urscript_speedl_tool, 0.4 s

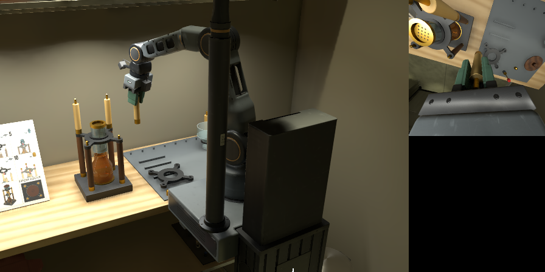R -244 543 1521, -20 97 15, 55 -1 83, 21. Base. Camera 880, 1 41 91, 100 -2 0

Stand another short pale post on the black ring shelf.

speedl(in_tool([0.035, -0.265, -0.041, 0.09, 0.01, -0.35]), a=5)
rq_move(255)
set_base([0.000, 0.000, 0.000])
